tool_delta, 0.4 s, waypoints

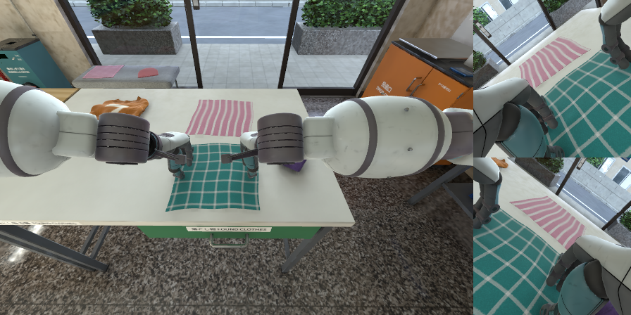R 40 445 361, -1 100 2, -13 -2 99, 31, tips 21 32 153, 30 83 155, 6 84 154. L -166 446 359, 0 100 1, -15 1 -99, 30, tips 21 -32 153, 29 -84 155, 6 -83 154. Base. Head 0 48. Camera 1271, 0 74 67, 100 0 0

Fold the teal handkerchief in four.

R500500508500500500499t500500500i500500500m500500499 L500500509500500500501t500500500i500501500m500500500 B500500500
